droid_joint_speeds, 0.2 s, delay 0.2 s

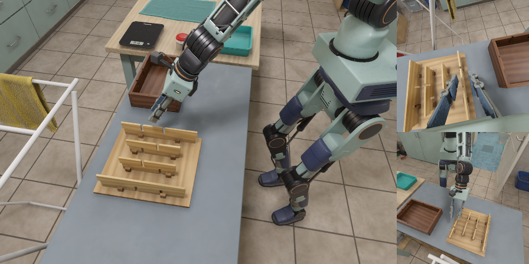R joints -19 45 -10 97 -32 15 58, 675 76 124, 48 -13 -87, -25 -97 1, 30. Torso joints 411. Base. Camera 663 674 720, -13 -64 -76, -98 17 2

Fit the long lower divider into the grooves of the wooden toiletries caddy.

[-0.08, 0.24, -0.11, -0.05, 0.01, -0.17, 0.11, 0.78, 0.000, 0.000, 0.000, 0.00]
